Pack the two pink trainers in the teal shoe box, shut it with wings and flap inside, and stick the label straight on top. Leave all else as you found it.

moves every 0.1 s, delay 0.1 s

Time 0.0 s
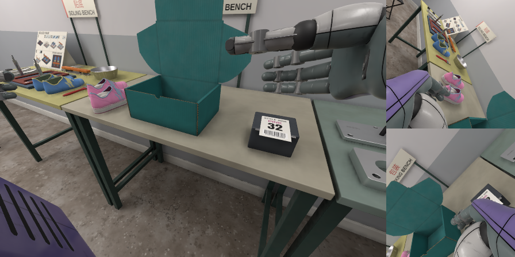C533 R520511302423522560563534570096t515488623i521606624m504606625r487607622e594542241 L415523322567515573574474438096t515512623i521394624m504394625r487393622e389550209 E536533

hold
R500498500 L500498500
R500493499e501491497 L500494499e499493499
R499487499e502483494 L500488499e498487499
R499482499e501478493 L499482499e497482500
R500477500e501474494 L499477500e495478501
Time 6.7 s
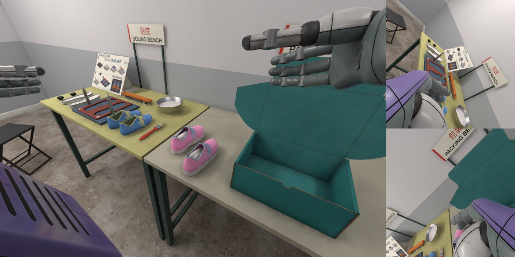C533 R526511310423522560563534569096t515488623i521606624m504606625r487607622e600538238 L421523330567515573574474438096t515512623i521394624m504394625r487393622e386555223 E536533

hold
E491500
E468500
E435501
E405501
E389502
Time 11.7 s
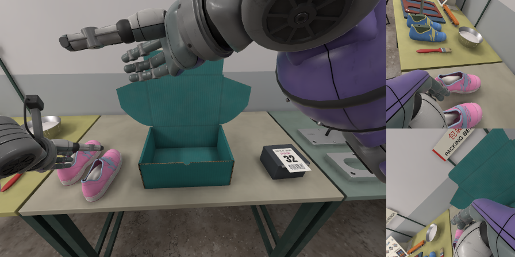C534 R471511309402522503510534593096t515488623i521606624m504606625r487607622e573538295 L423577334533564569593466487096t515512623i521394624m504394625r487393622e385569247 E500533

L488498501499496511500e497484507
L488497500499495510500e497485506
L488498500499495509500e497488505
L489497500499496508500e497489503
L490498499500497506500e498492501
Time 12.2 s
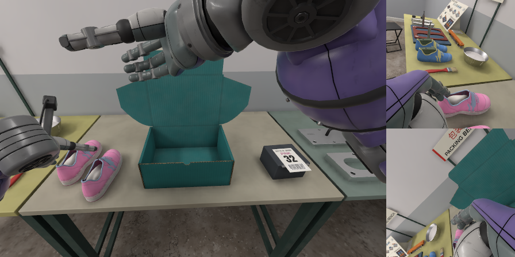C534 R471511309402522503510534593096t515488623i521606624m504606625r487607622e573538295 L416576334514571569599485496096t515512623i521394624m504394625r487393622e383561251 E500533

L492498499500497505500e498493501
L494499499500498504500e500495502
L496498500500498503500e499496501
L498500500
L499500500
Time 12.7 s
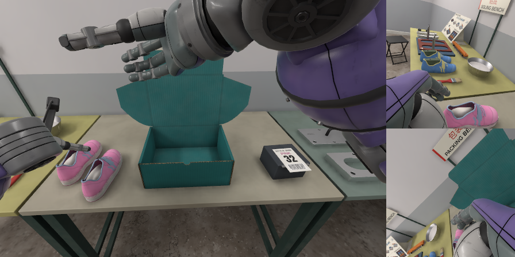C534 R471511309402522502510534593096t515488623i521606624m504606625r487607622e573538295 L412575334504572570600494500096t515512623i521394624m504394625r487393622e383558252 E500533

hold
hold
R508502505501500498500 L503504503499500500500t500499500i500501500m500502500r500502500
R518505510503500495500 L505509506497500501500t500493501i500507501m500507500r500507500
R532509518505500491500 L509516510495501502500i500507501m500501500
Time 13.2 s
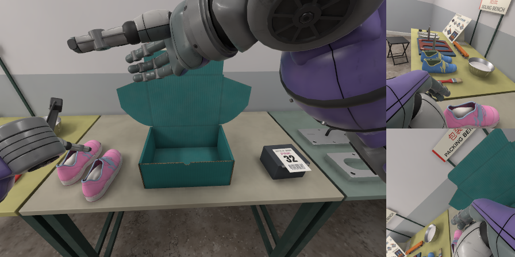C534 R473512311403524503511533594096t515488623i521606624m504606625r487607622e575539295 L412576335503573569600495501096t515511623i521396625m504395625r487394622e383558252 E500533

R543512525507500487500 L511523514493501503500t500487503i500507502m500506500r500508500
R550513529509500485500 L512528516492501503500t500497500i500502500m500502500r500502500
R551514529509500484500 L511528516493500502500t500498500i500503500m500505500r500504500
R554515531509500483500 L508530514495500502500t500501500i500499500m500501500r500502500
R554515531509499483500 L505530511497500501500t500482501i500509501m500507500e509509507
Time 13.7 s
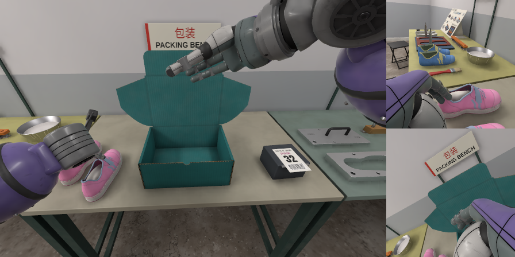C534 R498520325412547508517515597096t515488623i521606624m504606625r487607622e592540285 L417590342501581559600499500084t515502625i521404626m504401625r488403622e391565261 E500533

R553515530509500484500 L503528508t500499500i500501500m500502500
R552515530509500484500 L501525507t500495500i500502500m500502500
R552515530510500483500 L500523506t500509499i500496499
R552516530510500483500 L499520505t500506499
R552516530509500484500 L500518504
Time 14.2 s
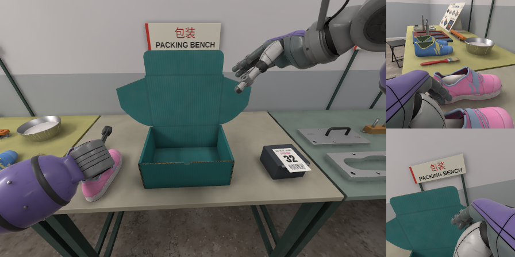C534 R528529342430569518517492598096t515488623i521606624m504606625r487607622e606542273 L418604346500582557600500500077t515498625i521406626m504405625r488404622e395570263 E500533

R552516530509500484500 L500517504
R548515528509500485500 L500511503
R545514526508500486500 L500507502
R534511519506501489500 L500504501
R523507513504501492500
